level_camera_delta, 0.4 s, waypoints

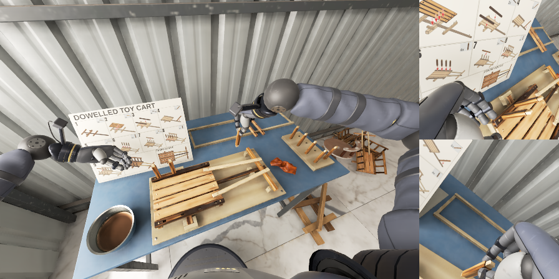R 113 357 384, 0 100 0, -33 0 94, 0, tips 15 36 124, 16 56 125, 7 45 63, -10 43 56, -22 41 51. L -306 425 279, 82 41 -40, -19 -47 -86, 20, tips 15 -29 124, 21 -64 126, 4 -64 125, -12 -65 122, -28 -67 110. Base. Camera 578, 0 73 69, 100 0 0

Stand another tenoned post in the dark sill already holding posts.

R361534456500500500500t501512496i502489496m500500500r500500500l500500500 L500500500500500500501t500501501i500500500m500500500l500500500 B500500500
